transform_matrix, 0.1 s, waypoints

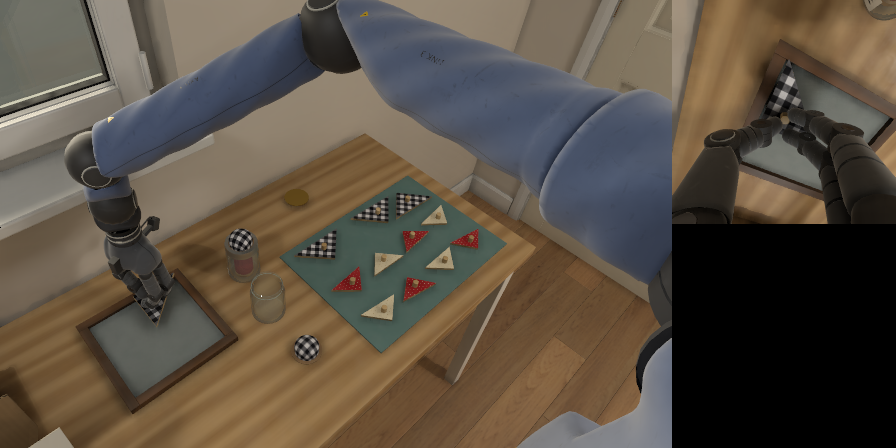R 857 -271 819, -1 1 -100, -100 -7 1, 2, tips 0 -13 177, 15 14 179, -15 9 177. Camera 266 100 1691, 29 -63 -72, -88 -47 6
matrix: 0.073 -0.997 -0.007 0.857 -0.997 -0.073 0.007 -0.271 -0.008 0.007 -1.000 0.819; gripper: 0.002; thumb: 0.000 -0.013 0.177; index: 0.015 0.014 0.179; middle: -0.015 0.009 0.177

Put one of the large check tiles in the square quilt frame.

matrix: 0.052 -0.999 -0.004 0.859 -0.999 -0.052 0.005 -0.270 -0.006 0.004 -1.000 0.812; gripper: 0.000; thumb: 0.000 -0.010 0.175; index: 0.015 0.009 0.177; middle: -0.015 0.008 0.178
